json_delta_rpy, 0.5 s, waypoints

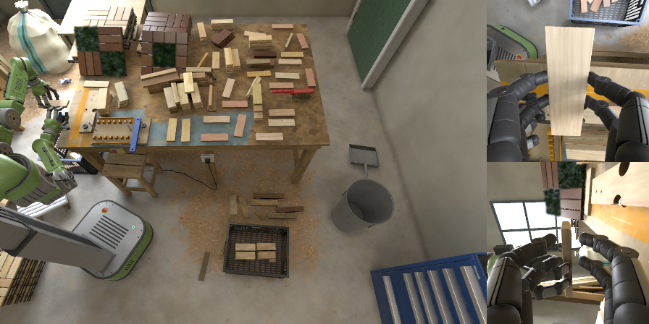R 464 364 880, 86 49 -11, -9 -6 -99, 28, tips 18 -22 147, 18 22 147, -18 22 147, -18 -22 147. L 483 448 881, -9 -6 -99, 86 49 -10, 43, tips 18 29 145, 18 -30 146, -18 -30 146, -18 29 145. Base. Camera 127 -971 2091, 40 20 -89, 47 -88 2

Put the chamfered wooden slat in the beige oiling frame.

{"right": {"position": {"x": 26.6, "y": 15.9, "z": -3.2}, "rotation": {"roll": 0.0, "pitch": 0.2, "yaw": 0.0}, "grip": 0.17, "thumb": {"thumb_x": 0.0, "thumb_y": 4.5, "thumb_z": 0.0}, "index": {"index_x": 0.0, "index_y": -4.0, "index_z": 0.0}, "middle": {"middle_x": 0.0, "middle_y": -5.0, "middle_z": 0.0}, "ring": {"ring_x": 0.0, "ring_y": 4.0, "ring_z": 0.0}}, "left": {"position": {"x": 0.0, "y": -0.2, "z": 0.3}, "grip": 0.22, "thumb": {"thumb_x": 0.0, "thumb_y": -26.4, "thumb_z": -9.4}, "index": {"index_x": 0.0, "index_y": 39.0, "index_z": -16.0}, "middle": {"middle_x": 0.0, "middle_y": 39.5, "middle_z": -16.5}, "ring": {"ring_x": 0.0, "ring_y": -37.5, "ring_z": -15.8}}}
